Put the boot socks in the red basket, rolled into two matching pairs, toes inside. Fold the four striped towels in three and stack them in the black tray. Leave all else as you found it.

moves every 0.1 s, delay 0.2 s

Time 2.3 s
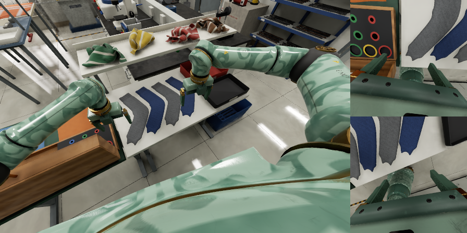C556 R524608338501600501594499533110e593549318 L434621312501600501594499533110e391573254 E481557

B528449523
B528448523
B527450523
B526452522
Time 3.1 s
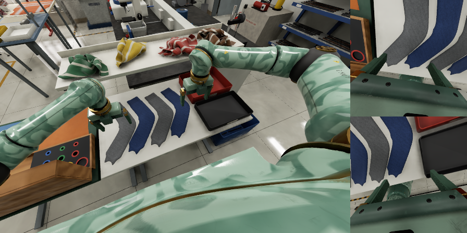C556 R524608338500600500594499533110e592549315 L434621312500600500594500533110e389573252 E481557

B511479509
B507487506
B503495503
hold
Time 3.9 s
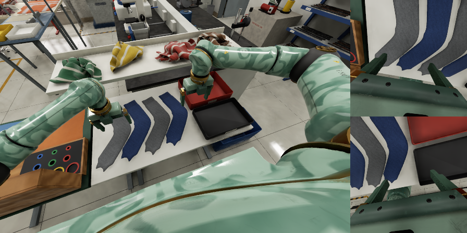C556 R524608338500600501594499533110e593549318 L434621312500600501594499533110e391573254 E481557

hold
E502499
E518491
E542478
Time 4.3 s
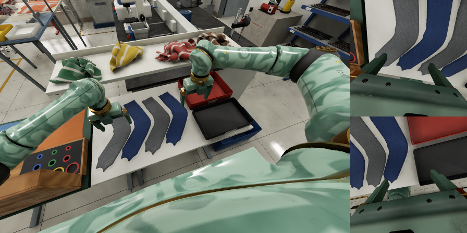C556 R524608338500600501594499533110e593549318 L434621312500600500594499533110e391573254 E481557

E562467
E564466
E545476
hold
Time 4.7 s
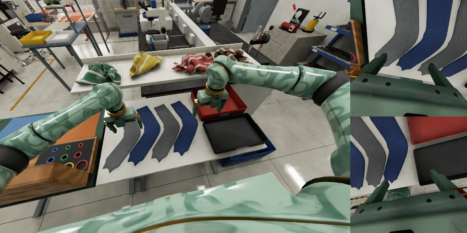C551 R542610331501600500599499517110e607551299 L449623321500600500599499517110e396575271 E490552

hold
hold
hold
hold
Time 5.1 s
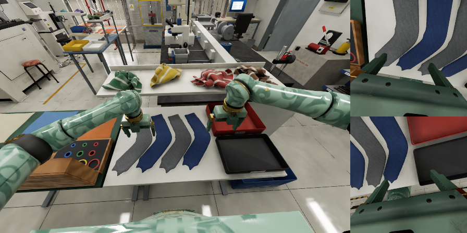C547 R554612325501600500600499505110e614552286 L460624326501600500600499505110e402576282 E497548

hold
R499500500501500500500 L503499499500502500500
R499500501502500500495 L506499498500506500496
R498500503504499501500 L510498497500511500500
R497499505505499501497 L515497496500515500500
R497499506506499501500 L518496495500517500497
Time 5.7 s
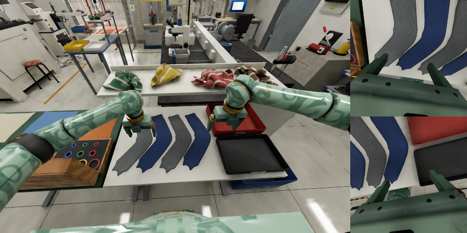C547 R554612325500600502600499505105e614552286 L462624325501600500600499499106e403576283 E497548

R496500505506499501496 L518497494500518500494
R496500505507498501500 L518497494500518500500
R496500505507498501497 L518497495500518500497
R497500506506499501500 L519496495500518500500
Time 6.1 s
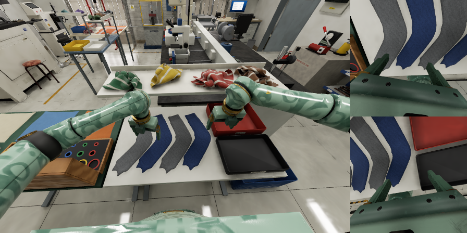C547 R553612328499599511600500507098e615553285 L469623323500600500597500474100e407577285 E497548

R496500506506499501496 L519497495500518500497e514504504
R496499506507498501500 L518497494500518500500e515505503
R496499505507498501496 L518497494500518500497
R496499505506499501500 L518496495500518500500
